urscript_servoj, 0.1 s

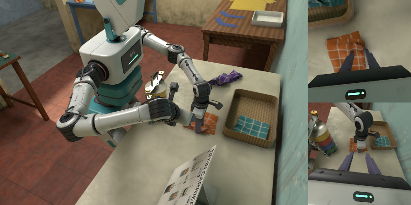R joints 100 65 -86 88 -50 77 -54, 506 -237 229, 14 69 -71, 98 -20 0, 49. L joints 85 -18 -90 35 83 -88 51, 538 -90 14, 2 5 -100, -3 -100 -5, 45. Torso joints 288. Base. Camera 661 -837 855, -33 67 -66, 92 39 -6
servoj([1.7485, 1.1384, -1.4945, 1.5435, -0.8714, 1.3397, -0.9475]) # right
rq_move(158) # right
servoj([1.4870, -0.3163, -1.5705, 0.6114, 1.4573, -1.5441, 0.8957]) # left
rq_move(165) # left
set_torso([0.288])
set_base([0.000, 0.000, 0.0000])

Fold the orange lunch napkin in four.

servoj([1.7487, 1.1368, -1.4946, 1.5419, -0.8716, 1.3402, -0.9471]) # right
servoj([1.4850, -0.3046, -1.5752, 0.6317, 1.4501, -1.5434, 0.9053]) # left
rq_move(184) # left
set_base([0.000, 0.000, -0.0003])
